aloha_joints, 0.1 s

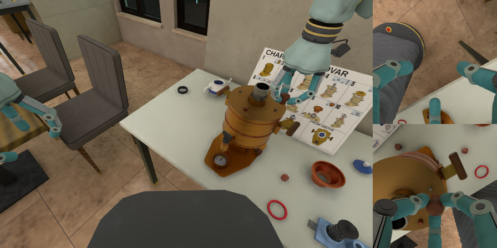R joints 121 50 -103 104 -108 118 30, 455 -273 290, 0 0 -100, -96 29 0, 18, tips 0 -17 146, 15 9 146, -15 9 146. L joints 123 67 -88 129 -109 134 63, 314 308 310, 0 0 -100, 70 72 0, 68, tips 0 42 146, 36 -21 146, -36 -21 147. Torso joints 257. Base. Camera 104 -1 571, 67 -1 -74, -2 -100 0
[2.146, 1.164, -1.536, 2.256, -1.897, 2.340, 1.102, 0.48, 0.000, 0.042, 0.146, 0.036, -0.021, 0.146, -0.036, -0.021, 0.147, 2.108, 0.871, -1.795, 1.821, -1.892, 2.065, 0.531, 0.13, 0.000, -0.017, 0.146, 0.015, 0.009, 0.146, -0.015, 0.009, 0.146, 0.257, 0.000, 0.000, 0.000]

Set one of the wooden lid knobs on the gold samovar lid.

[2.146, 1.164, -1.536, 2.256, -1.897, 2.340, 1.102, 0.48, 0.000, 0.041, 0.146, 0.037, -0.021, 0.146, -0.037, -0.021, 0.147, 2.084, 0.868, -1.798, 1.810, -1.901, 2.044, 0.533, 0.02, 0.000, -0.005, 0.140, 0.000, -0.001, 0.137, 0.000, 0.000, 0.138, 0.257, 0.000, 0.000, 0.000]
